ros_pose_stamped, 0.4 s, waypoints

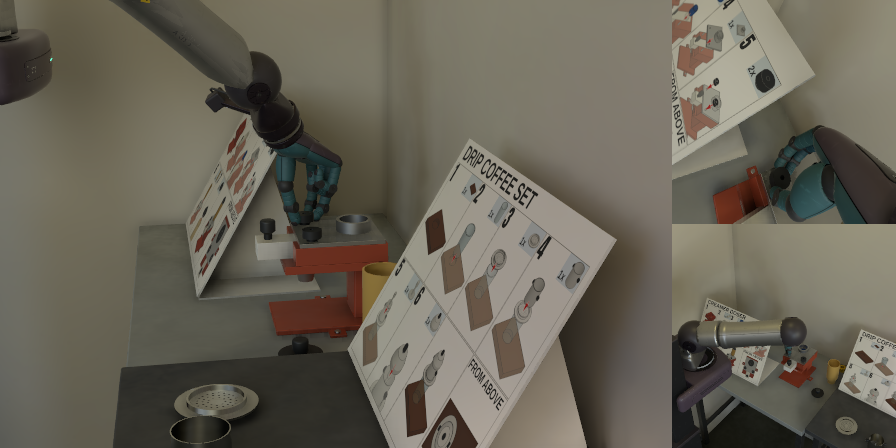R 530 -64 108, -1 -1 -100, 70 71 -2, 20, tips 14 29 124, 24 64 124, 6 64 125, -10 41 57, -21 41 52. Base. Camera 475 -1520 509, 7 96 -28, 100 -7 -1
pose: {position: {x: 0.5304, y: -0.0637, z: 0.1079}, orientation: {x: -0.381, y: -0.924, z: 0.007, w: 0.003}}
gripper: {position: 0.0200}
thumb: {thumb_x: 0.0141, thumb_y: 0.0292, thumb_z: 0.1240}
index: {index_x: 0.0236, index_y: 0.0641, index_z: 0.1245}
middle: {middle_x: 0.0060, middle_y: 0.0642, middle_z: 0.1245}
ring: {ring_x: -0.0098, ring_y: 0.0411, ring_z: 0.0572}
little: {little_x: -0.0214, little_y: 0.0408, little_z: 0.0518}
base: {forward: 0.0000, left: 0.0000, turn_left: 0.000}

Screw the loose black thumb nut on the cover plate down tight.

pose: {position: {x: 0.5313, y: -0.0619, z: 0.1083}, orientation: {x: -0.669, y: -0.743, z: -0.001, w: 0.004}}
gripper: {position: 0.0047}
thumb: {thumb_x: 0.0178, thumb_y: 0.0441, thumb_z: 0.1200}
index: {index_x: 0.0225, index_y: 0.0593, index_z: 0.1236}
middle: {middle_x: 0.0059, middle_y: 0.0591, middle_z: 0.1225}
ring: {ring_x: -0.0097, ring_y: 0.0411, ring_z: 0.0572}
little: {little_x: -0.0212, little_y: 0.0412, little_z: 0.0514}
base: {forward: 0.0000, left: 0.0006, turn_left: 0.000}
